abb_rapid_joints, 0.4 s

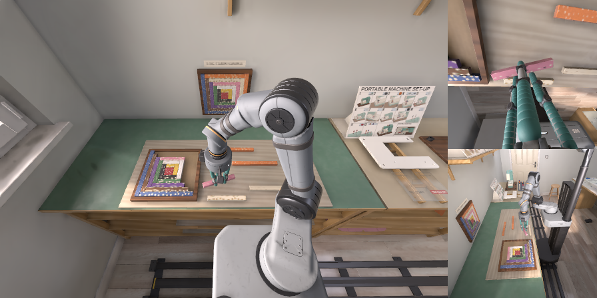R joints 20 -76 17 124 -11 45 -4, 365 189 876, -1 0 -100, 75 -67 -1, 32. Torso joints 690. Base. Head 0 50. Camera 16 168 1519, 64 0 -77, 0 -100 0
MoveAbsJ [19.8,-76.5,17.1,124.3,-11.2,45.4,-3.9], vmax, fine, tool0;
g_MoveTo 32.1;
Set_torso [690.0];
Set_base [0.0,0.0,0.0];
Set_head [0.0,50.5];

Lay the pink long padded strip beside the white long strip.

MoveAbsJ [9.5,-66.4,27.5,105.2,-14.8,55.7,-42.6], vmax, fine, tool0;
g_MoveTo 24.7;
